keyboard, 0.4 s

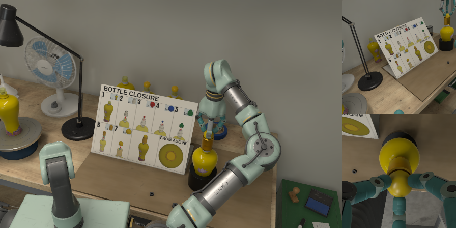R 176 735 908, 0 100 2, 77 1 -64, 25, tips 0 -19 146, 18 10 146, -18 11 146. L -544 661 769, 78 7 62, 60 -32 -73, 142, tips 0 82 147, 71 -41 147, -71 -41 147. Base. Camera 1016, 3 59 81, 100 -6 0

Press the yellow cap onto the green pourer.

R> a1 f8 x15
